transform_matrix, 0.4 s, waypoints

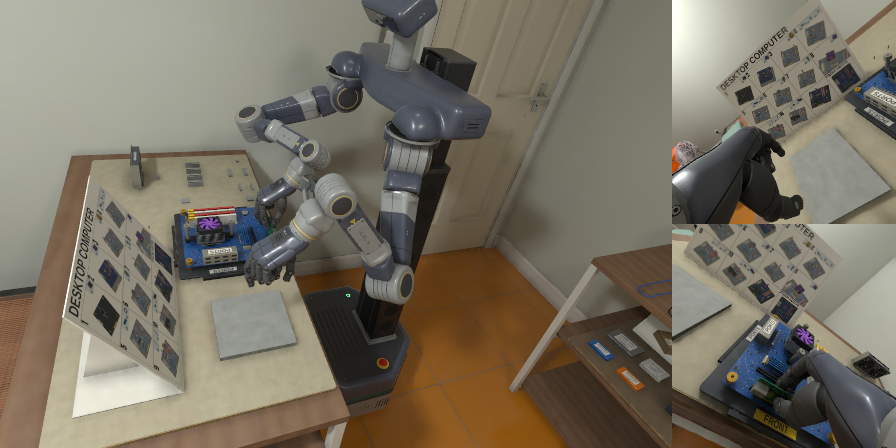R 357 34 83, 4 4 -100, 100 -3 3, 1, tips 15 38 124, 24 54 126, 7 55 125, -10 43 56, -22 42 51. L 434 349 180, 0 0 -100, -100 0 0, 40, tips 15 -9 124, 15 -84 126, 6 -44 74, -10 -40 66, -21 -39 60. Base. Camera 601 965 797, -35 -73 -58, -93 34 14
right matrix: 0.033 0.999 0.035 0.357 0.999 -0.034 0.037 0.034 0.038 0.034 -0.999 0.083; gripper: 0.001; thumb: 0.015 0.038 0.124; index: 0.024 0.054 0.126; middle: 0.007 0.055 0.125; ring: -0.010 0.043 0.056; little: -0.022 0.042 0.051
left matrix: -0.002 -1.000 0.003 0.434 -1.000 0.002 -0.002 0.349 0.002 -0.003 -1.000 0.180; gripper: 0.040; thumb: 0.015 -0.009 0.124; index: 0.015 -0.084 0.126; middle: 0.006 -0.044 0.074; ring: -0.010 -0.040 0.066; little: -0.021 -0.039 0.060
base: 0.000 0.000 0.000

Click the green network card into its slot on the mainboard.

right matrix: 0.032 0.999 0.035 0.356 0.999 -0.033 0.038 0.033 0.040 0.033 -0.999 0.072; gripper: 0.000; thumb: 0.024 0.085 0.090; index: 0.017 0.028 0.111; middle: 0.005 0.031 0.109; ring: -0.010 0.043 0.057; little: -0.021 0.041 0.052
left matrix: -0.002 -1.000 0.003 0.434 -1.000 0.002 0.000 0.349 0.000 -0.003 -1.000 0.180; thumb: 0.014 -0.009 0.125; index: 0.015 -0.085 0.125; little: -0.021 -0.039 0.059
